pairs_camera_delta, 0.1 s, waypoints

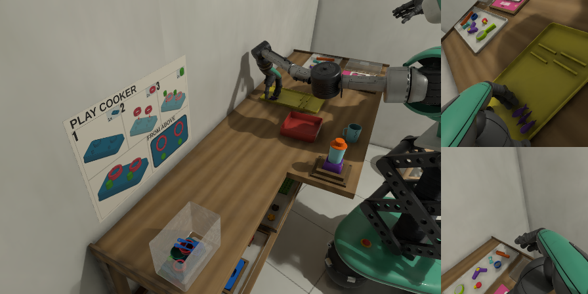R 800 -583 1359, -75 44 49, 10 -67 74, 96, tips 15 -12 123, 21 106 124, 4 106 125, -13 107 122, -28 104 102. L 228 -235 1363, -8 89 44, -67 28 -68, 60, tips 15 -10 124, 24 -84 125, 6 -84 125, -10 -40 66, -21 -39 60. Base. Camera 650, 0 -80 -60

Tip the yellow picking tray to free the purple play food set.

R: position x=+0 y=+0 z=+0 thumb thumb_x=+0 thumb_y=+0 thumb_z=+0 | L: position x=+0 y=+1 z=+0 rotation rx=-0.2 ry=-0.3 rz=-0.1 grip=+1 thumb thumb_x=+0 thumb_y=+0 thumb_z=+0 index index_x=+0 index_y=+0 index_z=+0 middle middle_x=+0 middle_y=-1 middle_z=+0 ring ring_x=+0 ring_y=+1 ring_z=-1 little little_x=+0 little_y=+0 little_z=-1 | base forward=+0 left=+0 turn_left=+0.0
